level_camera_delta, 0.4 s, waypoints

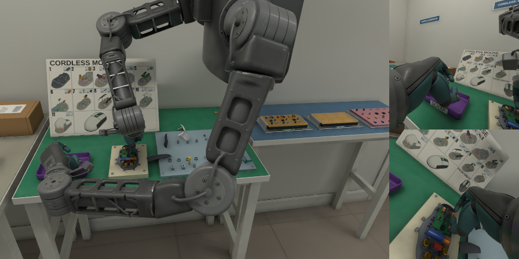R -188 559 819, 5 99 14, -19 -13 97, 7, tips 18 30 106, 18 60 109, 7 44 66, -10 41 59. L -341 501 687, 8 53 85, 76 51 -40, 5, tips 17 -33 106, 18 -61 108, 7 -43 74, -10 -40 66. Base. Camera 587, 2 50 87, 100 -5 0

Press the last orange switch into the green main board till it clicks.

R500492499500500500498t500503500i500501499m500500506r500499506 L500500500500500500501t500500501i500500500m500500500r500500500 B500500500
